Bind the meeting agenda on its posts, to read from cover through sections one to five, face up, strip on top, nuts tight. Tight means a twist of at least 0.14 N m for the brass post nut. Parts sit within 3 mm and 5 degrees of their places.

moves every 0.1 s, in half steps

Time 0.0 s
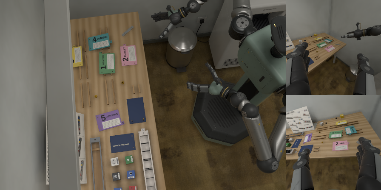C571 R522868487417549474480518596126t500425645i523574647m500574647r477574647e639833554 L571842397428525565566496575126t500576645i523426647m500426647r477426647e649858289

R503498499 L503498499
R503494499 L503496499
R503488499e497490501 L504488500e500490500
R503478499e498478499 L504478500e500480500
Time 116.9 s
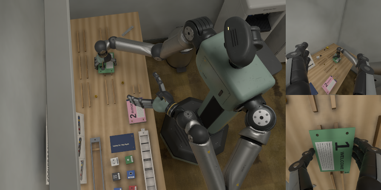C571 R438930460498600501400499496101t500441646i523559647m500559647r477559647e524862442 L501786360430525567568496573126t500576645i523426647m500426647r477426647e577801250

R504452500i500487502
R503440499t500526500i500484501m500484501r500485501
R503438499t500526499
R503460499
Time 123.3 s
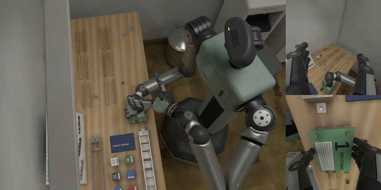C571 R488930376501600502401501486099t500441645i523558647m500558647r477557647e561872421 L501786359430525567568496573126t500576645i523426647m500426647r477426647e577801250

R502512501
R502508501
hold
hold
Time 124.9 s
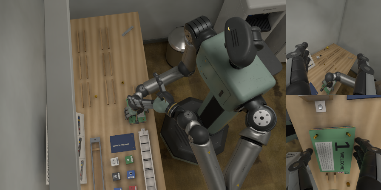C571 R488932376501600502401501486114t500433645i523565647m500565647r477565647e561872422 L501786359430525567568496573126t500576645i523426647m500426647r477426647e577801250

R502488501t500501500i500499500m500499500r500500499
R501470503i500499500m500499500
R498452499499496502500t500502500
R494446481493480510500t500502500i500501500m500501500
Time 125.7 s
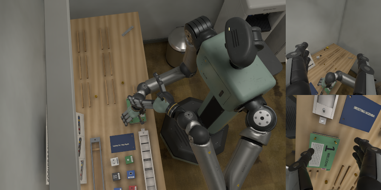C571 R484919364484598487416480449108t500437645i523562647m500562647r477562647e561872422 L501786359430525567568496573126t500576645i523426647m500426647r477426647e577801250

R472498435499430524500t500512502i500494501m500494501r500493501
R474498440504438515500t500501500i500499500m500499500r500499500
R478498446509446509500t500501499i500497499m500497499r500498499
R478500437515440505500t500503500i500498500m500498500r500499500
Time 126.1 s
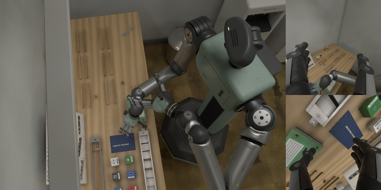C571 R477919350480596481452474416100t500441646i523559647m500559647r477558647e547871422 L501786359430525567568496573126t500576645i523426647m500426647r477426647e577801250

R472504430521430499500t500498499i500501499m500501499r500501499
R469506429527428491500t500501500i500498500m500498500r500498500
R473510433530434484500t500505500i500496500m500496500r500497500
R480518450524450483500t500500499i500499500m500499500r500499500
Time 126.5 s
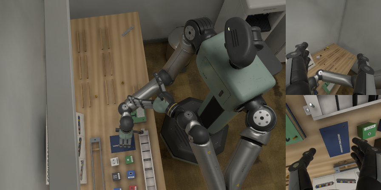C571 R471922335493600493501493400096t500443645i523556647m500556647r477556647e528860401 L501786359430525567568496573126t500576645i523426647m500426647r477426647e577801250

R490524471515470487500t500502500i500498500m500498500r500499500
R497516492508486493500t500511501i500494501m500494501r500494501
R501504503t500501500i500499500m500499500r500499500
Rt500497500i500501500m500501500
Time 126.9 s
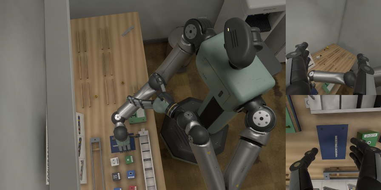C571 R470925331501600501515500401086t500449646i523553647m500553647r477553647e520852395 L501786359430525567568496573126t500576645i523426647m500426647r477426647e577801250

Rt500494499
R502502501r500502499
R502518501
R504532502497504501500
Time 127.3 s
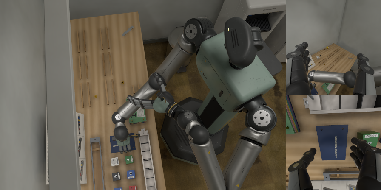C571 R470927330501600500515500401094t500443645i523555647m500555647r477555647e519852395 L501786359430525567568496573126t500576645i523426647m500426647r477426647e577801250

R505536503497506501500
R505534503
R504524502500502500500
R503518504500502500500
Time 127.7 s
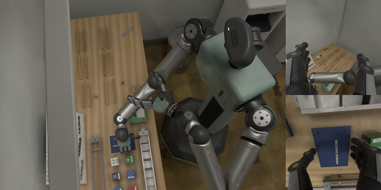C571 R470935331500600500512500401095t500443645i523555647m500555647r477556646e518852396 L501786359430525567568496573126t500576645i523426647m500426647r477426647e577801250

R502516501
R502512501
R501506503
hold
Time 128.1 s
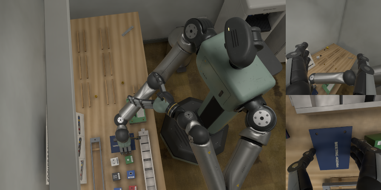C571 R470937330500600500511500401096t500442645i523555647m500555647r477556646e517852396 L501786359430525567568496573126t500576645i523426647m500426647r477426647e577801250

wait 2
Rt500506501i500497500m500497500r500496501
R503502504t500510501i500494500m500494500r500492501
Rt500513500i500501500m500497500r500489500
Rm500501500r500501500
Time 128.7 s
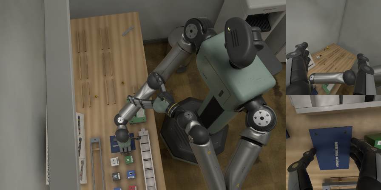C571 R470937330500600500511500401091t500445645i523554647m500554647r477553647e517852396 L501786359430525567568496573126t500576645i523426647m500426647r477426647e577801250

Rr500502500
Rt500508500
Rt500508501
Rt500501501i500497500m500496500r500496500
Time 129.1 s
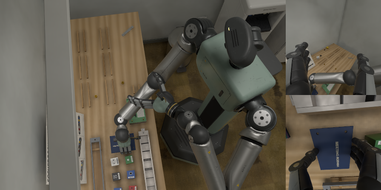C571 R470937331500600500512500401087t500451645i523556647m500556647r477555647e517852396 L501786359430525567568496573126t500576645i523426647m500426647r477426647e577801250

Rt500501501
R504502502
Rt500503500i500497500r500496500
R503502504m500497500
hold
R503500504i500497501m500497501r500497501
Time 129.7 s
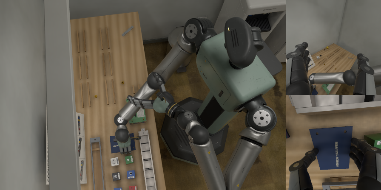C571 R470937330500600500512500401085t500450645i523554647m500553646r477552646e517852396 L501786359430525567568496573126t500576645i523426647m500426647r477426647e577801250

Rt500504501m500497501r500496501
R503500504t500505500i500497500m500496500
Rt500507500i500496500m500496500r500496500
R503500504m500496500r500496500
Rt500508500i500497500r500496500
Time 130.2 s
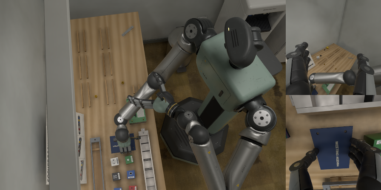C571 R470937330500600499512499401080t500452645i523551647m500550647r477550647e518852396 L501786359430525567568496573126t500576645i523426647m500426647r477426647e577801250

R503500504t500508500i500497500m500497500r500496500
Rt500509500i500497500m500496500
R503498504t500510500i500497500r500495500
R503496504
R504492502t500511499i500496500m500495500r500494500
R502486501t500512499m500494500r500493500
